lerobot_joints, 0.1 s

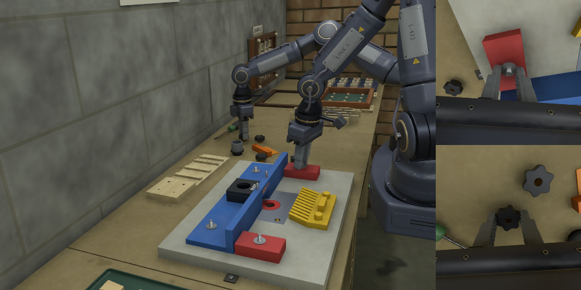R joints 6 61 19 57 -39 70 -17, 633 -190 25, 0 0 -100, -59 80 0, 34. L joints -70 38 -58 127 24 31 -20, 358 97 63, 13 -4 -99, 30 95 0, 21. Torso joints 521. Base. Camera 141 1087 503, 40 -85 -35, -91 -40 -6
{"right_j1.pos": 6.1, "right_j2.pos": 60.8, "right_j3.pos": 18.8, "right_j4.pos": 57.0, "right_j5.pos": -39.2, "right_j6.pos": 69.8, "right_j7.pos": -17.0, "right_grip.pos": 31, "left_j1.pos": -70.2, "left_j2.pos": 38.3, "left_j3.pos": -57.7, "left_j4.pos": 126.7, "left_j5.pos": 24.1, "left_j6.pos": 31.2, "left_j7.pos": -20.1, "left_grip.pos": 19, "t1.pos": 520.8, "forward.pos": 0.0, "left.pos": 0.0, "turn_left.pos": 0.0}

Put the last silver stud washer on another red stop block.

{"right_j1.pos": 6.1, "right_j2.pos": 60.8, "right_j3.pos": 18.8, "right_j4.pos": 57.0, "right_j5.pos": -39.2, "right_j6.pos": 69.8, "right_j7.pos": -17.0, "right_grip.pos": 0, "left_j1.pos": -70.3, "left_j2.pos": 38.3, "left_j3.pos": -57.8, "left_j4.pos": 126.7, "left_j5.pos": 24.1, "left_j6.pos": 31.4, "left_j7.pos": -20.0, "left_grip.pos": 33, "t1.pos": 520.8, "forward.pos": 0.0, "left.pos": 0.0, "turn_left.pos": 0.0}
